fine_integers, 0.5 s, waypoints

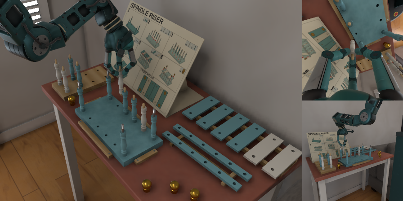R 475 145 156, 0 0 -100, -65 76 0, 13, tips 0 -16 152, 13 8 152, -12 7 152. Base. Camera 114 -722 763, 38 69 -62, 88 -48 1
47506,14489,15567,-10836,29448,62,1304,0,-1558,15160,1315,759,15203,-1186,685,15224,0,0,0

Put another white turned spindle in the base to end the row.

45013,12772,13921,-9862,29818,-11,29,0,-892,14870,417,60,14702,-286,-15,14724,0,0,-1
